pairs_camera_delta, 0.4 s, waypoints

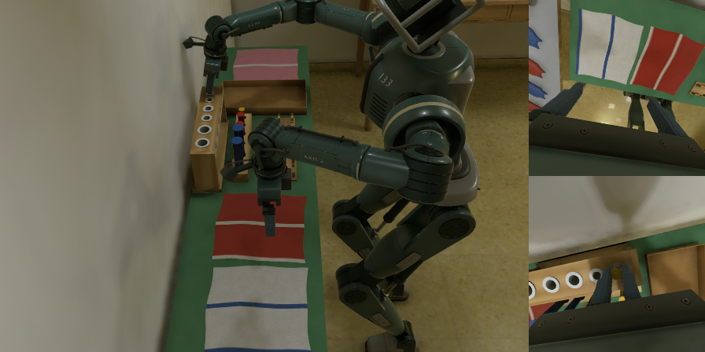R -175 -285 1760, -18 70 69, 2 -70 72, 18. L 15 75 1208, 4 72 69, 3 -69 72, 110. Base. Camera 1195, -4 -72 -69

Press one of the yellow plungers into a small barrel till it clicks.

R: position x=+1 y=+7 z=+8 rotation rx=-0.2 ry=+0.5 rz=-0.6 grip=-8 | L: position x=-1 y=+0 z=+0 rotation rx=+0.0 ry=+0.0 rz=-0.1
